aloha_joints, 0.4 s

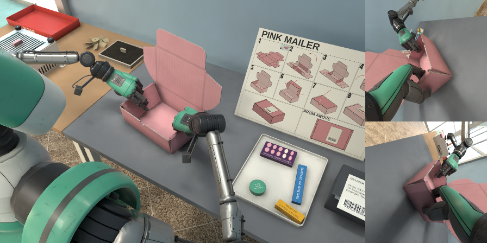R joints 38 46 -32 115 69 -62 -56, 515 -113 40, 46 4 -89, 3 100 6, 4, tips 15 46 123, 23 67 124, 7 65 123, -10 44 57, -22 42 51. L joints 98 59 -101 102 121 -36 -81, 544 127 43, 40 -15 -90, 11 99 -11, 33, tips 15 -37 123, 23 -95 127, 6 -75 125, -10 -41 62, -22 -40 56. Torso joints 193. Base. Camera -38 -479 783, 57 40 -72, 54 -84 -5
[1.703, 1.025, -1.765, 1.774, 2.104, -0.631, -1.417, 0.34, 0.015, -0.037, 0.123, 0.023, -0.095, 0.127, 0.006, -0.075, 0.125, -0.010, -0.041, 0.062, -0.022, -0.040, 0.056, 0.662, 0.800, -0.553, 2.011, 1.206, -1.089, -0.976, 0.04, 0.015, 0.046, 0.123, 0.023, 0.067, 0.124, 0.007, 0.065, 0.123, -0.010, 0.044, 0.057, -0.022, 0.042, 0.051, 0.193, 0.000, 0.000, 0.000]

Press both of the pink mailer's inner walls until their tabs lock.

[1.472, 1.070, -1.570, 1.696, 2.439, -0.653, -1.747, 0.13, 0.017, -0.048, 0.119, 0.023, -0.093, 0.127, 0.006, -0.066, 0.122, -0.010, -0.042, 0.060, -0.021, -0.041, 0.055, 0.475, 0.815, -0.417, 1.973, 1.463, -0.887, -1.195, 0.00, 0.017, 0.070, 0.111, 0.023, 0.059, 0.122, 0.006, 0.056, 0.119, -0.010, 0.043, 0.056, -0.022, 0.042, 0.051, 0.193, 0.000, 0.000, 0.000]
